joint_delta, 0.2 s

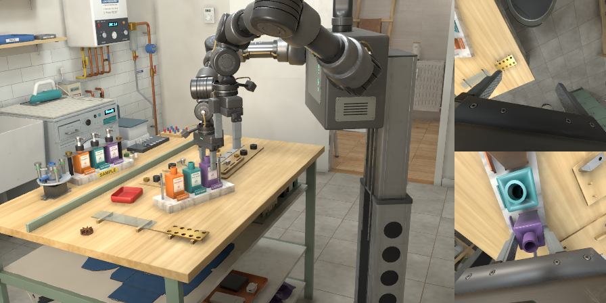R joints 93 19 -118 102 -62 -3 -47, 491 -159 107, 0 0 -100, 62 -78 0, 50. L joints 130 43 -120 129 -71 21 -165, 420 291 335, 0 0 -100, -39 92 0, 110. Torso joints 863. Base. Camera 430 1583 709, -1 -95 -30, -100 2 -3

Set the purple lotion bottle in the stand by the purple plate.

R494499498495503496497495 B500500500
